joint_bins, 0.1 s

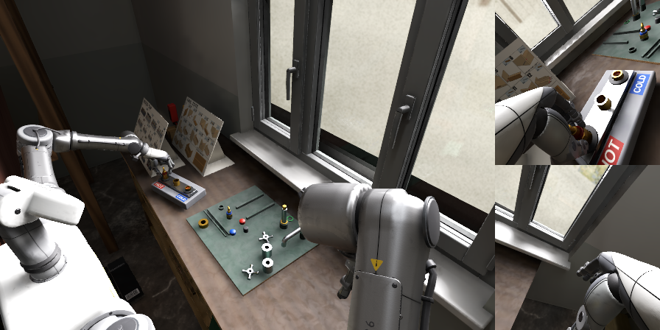R joints 86 109 -46 102 -89 98 -137, 454 -481 1224, 0 1 -100, 88 -48 0, 104, tips 9 -10 133, 25 112 135, 7 113 135, -11 113 131. L joints 68 99 -87 102 108 -30 -13, 580 563 864, 0 1 -100, -93 37 0, 19, tips 16 -33 134, 26 -68 136, 7 -68 135, -10 -44 68. Torso joints 621. Base. Camera 101 -566 1690, 55 61 -57, 71 -70 -5

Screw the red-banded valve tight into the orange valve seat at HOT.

128 128 128 128 128 128 128 255 128 128 128 128 128 128 128 128 128 128 128 128 123 122 139 112 153 107 82 9 128 128 128 128 128 128 128 128 128 128 128 128 128 128 128 128
